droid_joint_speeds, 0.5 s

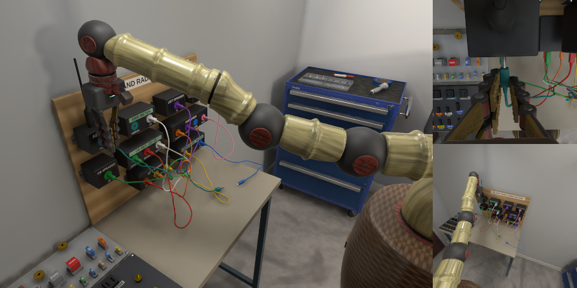R joints -29 92 -23 1 -3 103 21, 791 405 340, 12 1 -99, 12 -99 0, 12. Torso joints 328. Camera 138 736 743, 55 -66 -52, -77 -64 1

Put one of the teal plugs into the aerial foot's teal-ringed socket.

[0.01, -0.12, 0.08, 0.14, 0.00, -0.09, 0.00, 1.00, 0.000]
